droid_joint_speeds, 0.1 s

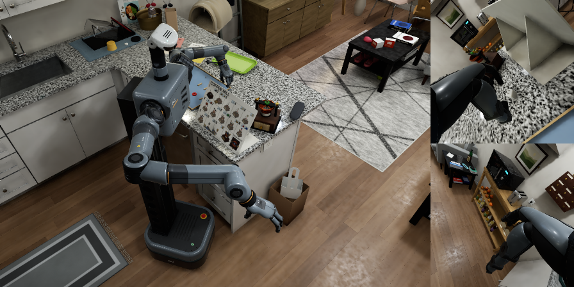R joints 52 93 -52 98 86 -51 20, 628 -445 399, 0 0 -100, 100 7 0, 96, tips 16 -13 122, 29 106 123, 6 107 124, -18 107 121. L joints -44 55 39 75 109 -79 -93, 157 672 148, 0 0 -100, -79 61 0, 25, tips 17 -18 108, 27 -75 110, 6 -44 75, -13 -40 67. Torso joints 925. Base. Camera 686 -1133 1494, -23 66 -71, 95 30 -2

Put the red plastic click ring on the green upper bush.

[0.00, 0.00, 0.00, 0.00, -0.01, 0.00, 0.01, 0.00, 0.000, 0.000, 0.000, 0.000, 0.000, 0.000, 0.000, 0.000, 0.000, 0.000, 0.000, 0.000, -0.19, -0.37, 0.20, -0.22, -0.03, 0.22, 0.04, 0.70, 0.000, 0.000, 0.000, 0.000, 0.000, 0.000, 0.000, 0.000, 0.000, 0.000, 0.000, 0.000, 0.000, 0.000, 0.000, 0.00]
